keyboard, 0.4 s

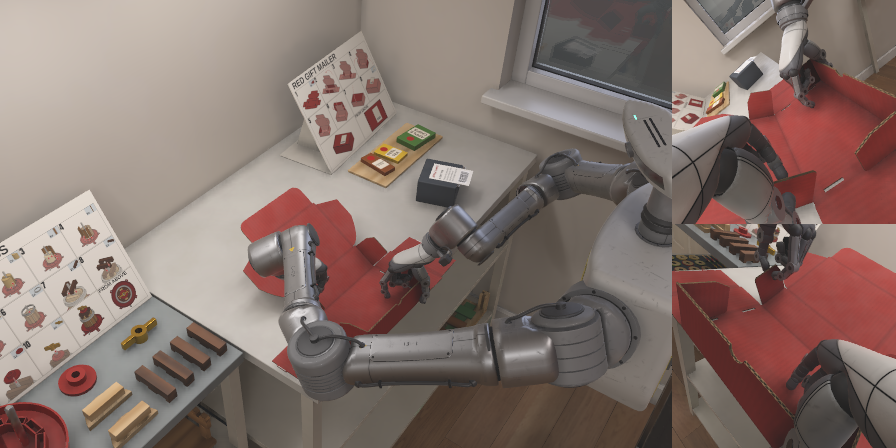R 183 1237 1200, 5 98 -20, -96 10 28, 46, tips 12 9 133, 15 96 132, 7 47 78, -11 44 70. L -44 1182 1139, 0 100 0, -62 0 -78, 6, tips 17 -34 122, 19 -65 124, 7 -47 80, -11 -43 71. Base. Camera 1257, 1 64 77, 100 -1 0

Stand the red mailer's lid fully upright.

R> x2 L> f7 x6 thumb 0 -5 1 index 0 6 0
